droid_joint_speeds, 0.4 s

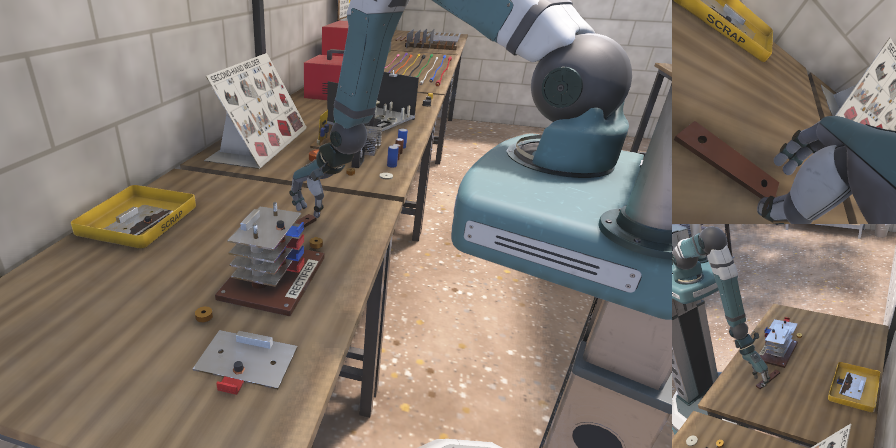R joints 12 56 111 -24 -3, 580 -102 38, -1 -3 -100, 98 -18 0, 38, tips 15 20 125, 23 74 125, 6 73 125. Torso joints 764. Base. Camera -23 687 552, 48 -73 -49, -83 -56 2

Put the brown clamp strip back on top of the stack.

[-0.01, 0.09, -0.06, -0.03, -0.04, 0.60, 0.000, 0.000, 0.000, 0.000, 0.000, 0.000, 0.000, 0.000, 0.000, 0.000, 0.000, 0.000, 0.000]
